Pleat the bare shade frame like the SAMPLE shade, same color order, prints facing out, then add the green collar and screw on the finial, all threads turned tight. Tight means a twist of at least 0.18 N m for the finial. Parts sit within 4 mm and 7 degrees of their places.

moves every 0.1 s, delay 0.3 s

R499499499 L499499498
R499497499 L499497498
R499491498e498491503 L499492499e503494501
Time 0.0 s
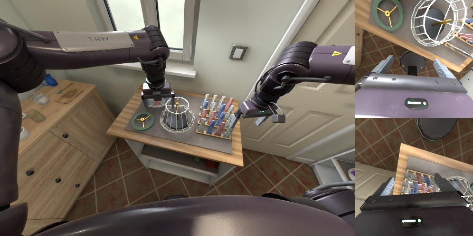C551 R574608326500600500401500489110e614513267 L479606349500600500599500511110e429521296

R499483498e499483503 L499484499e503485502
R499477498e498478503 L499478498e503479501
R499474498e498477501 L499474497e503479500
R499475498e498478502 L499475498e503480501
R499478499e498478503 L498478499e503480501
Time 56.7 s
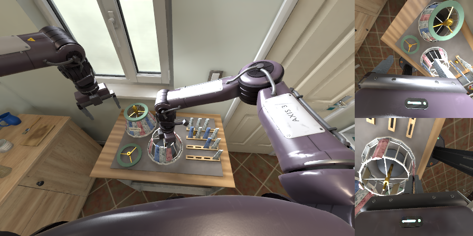C551 R489650319498598479531481407004e554548316 L417605342500600500581500558110e392521273

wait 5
R502502499
R503504499
R504505499
R504505499
R498505498499499497500
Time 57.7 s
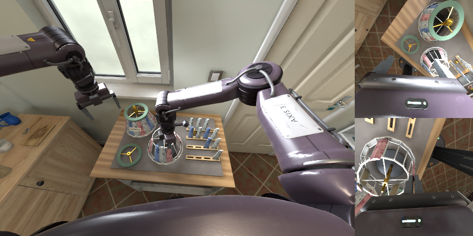C551 R489651319499598480531481407004e554549316 L417605342500600500581500558110e392521273

R493505498498499493500
R492506501497499493500
R494505504496499495500
R497502503497499497500
hold
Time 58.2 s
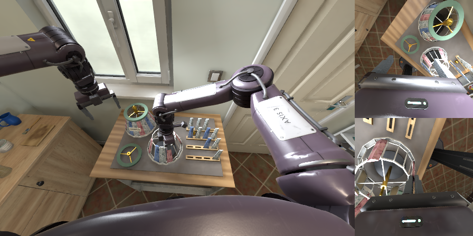C551 R487654319505597477531477408004e545551315 L417605342500600500581500558110e392521273

hold
hold
hold
R501500499
hold
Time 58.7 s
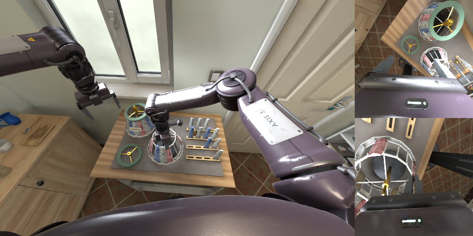C551 R486655321509596474531472409004e541552314 L418605342500600500581500558110e392521273

hold
R502500499
hold
R502500499500501501500
hold
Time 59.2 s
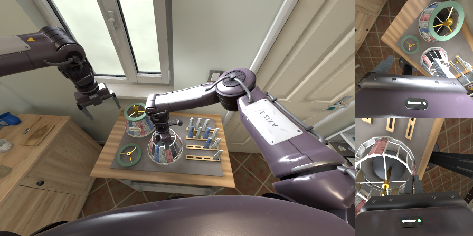C551 R486655321509596474531472409004e541552314 L417605342500600500581500558110e392521273

R501500498500500500516
hold
hold
hold
hold
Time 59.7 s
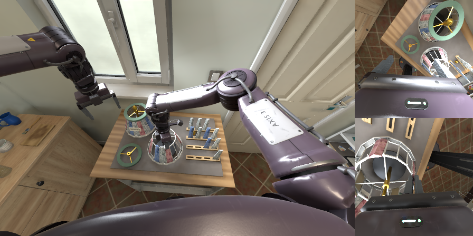C551 R486655321509596474530472409004e541552314 L417605342500600500581500558110e392521273

hold
R501496500
R501489502
R506485504
R515485506
